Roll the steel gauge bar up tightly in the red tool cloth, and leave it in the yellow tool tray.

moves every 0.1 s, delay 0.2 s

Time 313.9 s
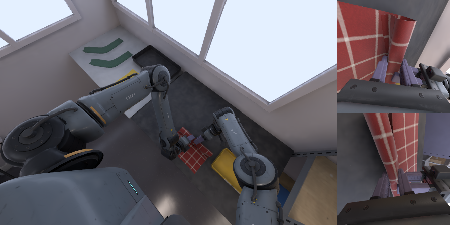C568 R545692279444576467446436445024e562593241 L539692285565563542545423546039e488592322

hold
hold
hold
L496495497
L491490493499500500500
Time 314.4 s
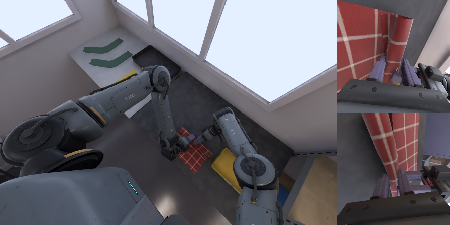C568 R545692279444576468446436445024e562593241 L539692285565563542545423546040e488592322

R499499499502500497500 L485487496496500503500
R499499498507500493500 L480486504493500507500
R500498498511500489500 L478487513489500511500e442497534
R500497499514500486500e544496464 L478489519486501513500e429500532
R499499500517500484500 L479491524484501515500e436495523
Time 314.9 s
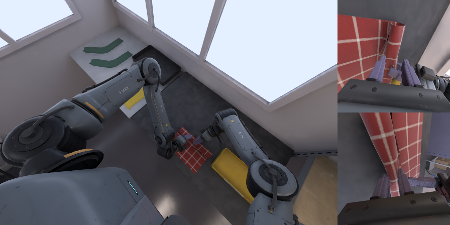C568 R545693278453585476440449439024e575591233 L530686285558573535552433553040e472590332

R498501499520500482500 L479493525481500519500e458483517
R499501499522500480500e523501470 L485493523478500522500e480475510
R499502499523500478500 L493496517476500525500
R498501498523500477500 L498499509476500525500
R498500497523500477500 L502500505476500525500
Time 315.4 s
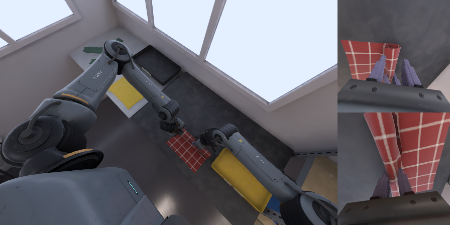C568 R544694278489598513430501429024e591591216 L521682297526596501569480570040e452582341

R498501497523500477500 L504500503476500524500
R499501498522499478500e493510504 L505501502477500523500e540501488
R498502498520499480500 L503503501480500520500e543501485
R499503498518500481500 L503503502484500516500
R499503497514500485515 L502502501489500511500
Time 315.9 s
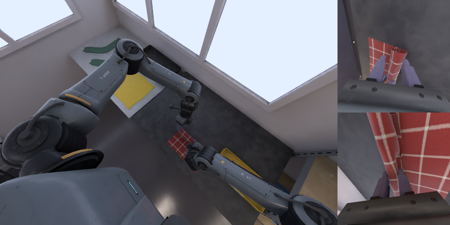C568 R542693277527580553443558442024e589595216 L522682299485590460564540565040e469581336

R501502499507500492508 L501501500495500506500
L501500500
hold
R498500498 L501501499499500500505
R494498494 L502503497497500502500
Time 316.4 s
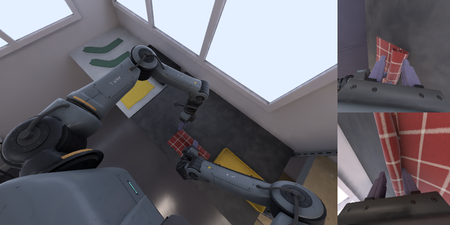C568 R542693276538568563451572451038e584595222 L522683299476584451559553561040e477583332

R492494491496500504513 L503503497497500503500
R493491491489500511500e519516461 L502502498498500502497
R499489494483500516522e520522451 L503501497
R508491497480499520500e515513461 L506500494
R514495498478500522516e512497480 L509500491500500500507
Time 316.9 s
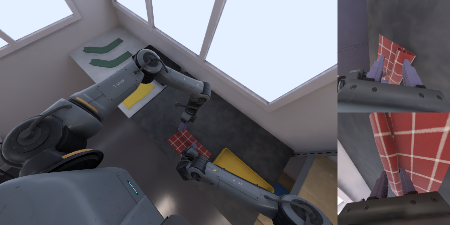C568 R539690272527581552442556441046e590603208 L524684298473581447558557558045e481585329

R517498498478500521500e509488494 L511500490
R515500499480500519500 L508500493
R510502499484500516500 L503501497
R505501501489500512500 L500501499
R502501501
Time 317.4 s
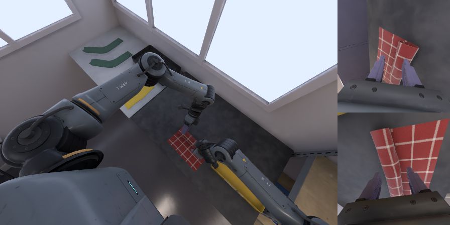C568 R546689271493598517430507429062e594600203 L528684294473581447558557558042e485585327

R501501500498500501500
hold
L500500501
hold
hold
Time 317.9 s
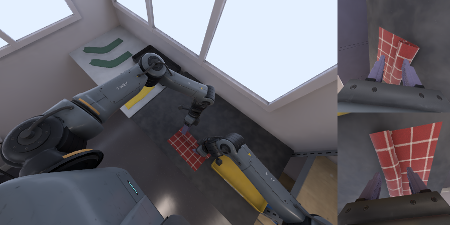C568 R547689271488599512430500428062e594599204 L528685294473581447558557558042e485585327

hold
R500509501
R500517501500500500486 L501500500
R500517500
R501513500501500500460
R500507500501500500460 L500500501
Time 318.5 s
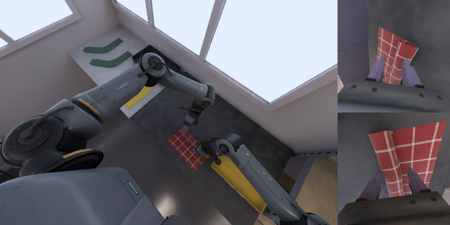C568 R547694271488599512430500428062e593602204 L528684294473581447558557558042e485585327

R500502500500500500460
R500500500500500500460
R499500500500500500490
R499500500500500500490
R500500500501500499490 L500500500500500501500
